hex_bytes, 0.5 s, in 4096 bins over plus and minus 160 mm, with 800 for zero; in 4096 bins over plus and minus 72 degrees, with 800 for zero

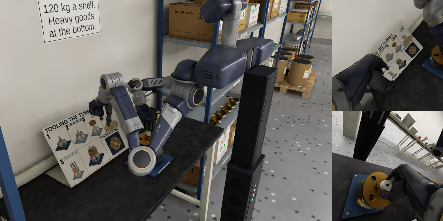R -68 701 1204, 0 100 -1, 55 -1 -84, 24, tips 15 20 125, 15 74 125, 6 43 74, -10 40 66, -22 40 59. L -245 551 1030, 0 100 0, 64 0 -77, 24, tips 15 -19 125, 15 -74 125, 6 -43 74, -10 -40 66, -21 -39 60. Base. Camera 892, 1 44 90, 100 -2 0

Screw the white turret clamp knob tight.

807800806800800800D4C7F98518018007C2800800800800800800800800800800800800800800800800BF7800800800800800800800800800800800800800800800800800800
